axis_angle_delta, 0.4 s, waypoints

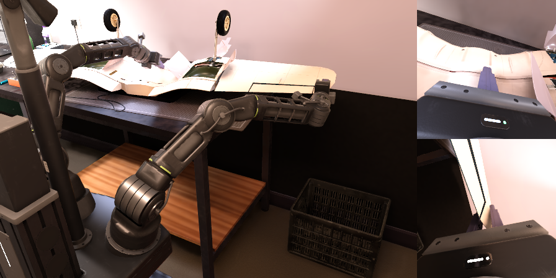R 819 -459 745, 98 19 -1, 1 0 100, 20. L 786 287 737, 83 10 -56, 12 -99 0, 0. Camera -498 -796 1249, 73 48 -48, 53 -85 -5

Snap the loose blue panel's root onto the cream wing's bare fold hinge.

right position: 0.0 0.0 0.1; rotation: 0.98 -0.18 -0.11 1.1; gripper: 0.0
left position: 0.0 0.0 -1.5; rotation: 0.01 1.00 0.01 1.0
